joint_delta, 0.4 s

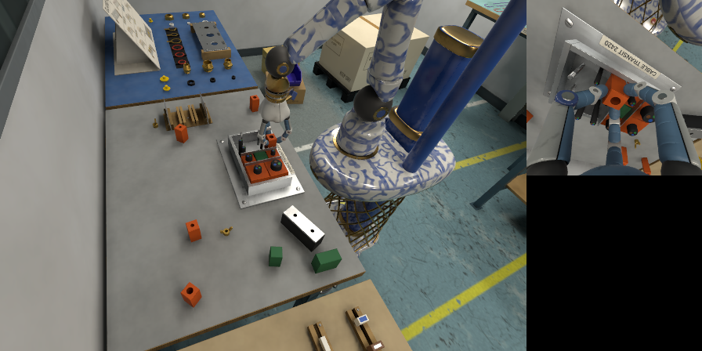R joints 6 2 -3 130 1 47 -100, 369 -44 100, 1 1 -100, -1 100 1, 28, tips 0 -19 146, 20 13 146, -20 12 146. Torso joints 527. Base. Camera 653 561 705, -26 -59 -77, -94 33 7

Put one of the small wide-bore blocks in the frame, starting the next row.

R500499500499500502500499t500499500i501500500m499500500 B500500500
